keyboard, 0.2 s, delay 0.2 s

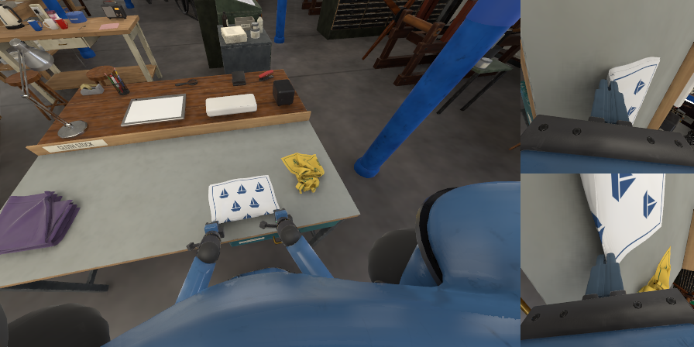R 80 811 332, -14 71 69, -14 -71 69, 2. L -211 809 273, -14 71 69, -13 -70 70, 3. Base. Head -11 55. Camera 1656, 0 82 57, 100 0 0

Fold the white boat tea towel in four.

R> x1 L> s1
